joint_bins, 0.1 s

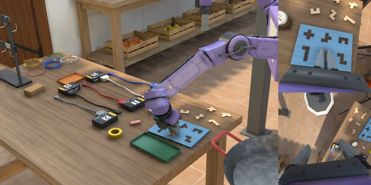R joints 144 9 67 82 109 110 -154, 423 19 308, 0 0 -100, 0 100 0, 94. L joints 112 24 -20 49 59 -110 58, 524 452 26, -26 -45 -85, -87 49 0, 11. Torso joints 628. Camera 407 1667 809, 18 -87 -45, -98 -17 -6

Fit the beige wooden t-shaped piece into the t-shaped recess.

128 128 128 128 128 128 128 255 128 128 128 128 128 128 128 19 128
